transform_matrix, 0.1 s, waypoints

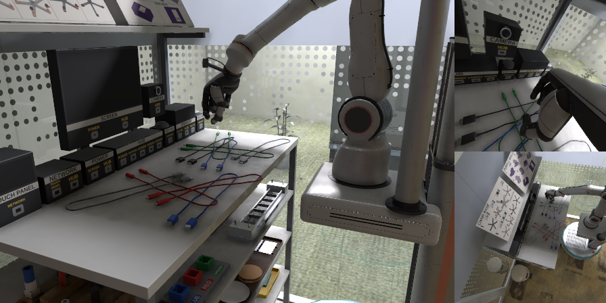R 597 -130 113, 12 13 -98, 73 -68 0, 27, tips 23 29 160, 24 93 156, 9 61 105, -14 57 94, -30 56 85. Base. Camera -9 1059 415, 39 -87 -30, -91 -41 -1
matrix: 0.674 0.729 0.118 0.597 0.717 -0.684 0.132 -0.130 0.177 -0.004 -0.984 0.113; gripper: 0.027; thumb: 0.023 0.029 0.160; index: 0.024 0.093 0.156; middle: 0.009 0.061 0.105; ring: -0.014 0.057 0.094; little: -0.030 0.056 0.085
base: 0.000 0.000 0.000

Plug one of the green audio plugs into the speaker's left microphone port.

matrix: 0.785 0.561 0.262 0.620 0.532 -0.828 0.178 -0.135 0.317 0.000 -0.948 0.068; gripper: 0.012; thumb: 0.024 0.041 0.155; index: 0.025 0.088 0.156; middle: 0.009 0.062 0.106; ring: -0.015 0.057 0.096
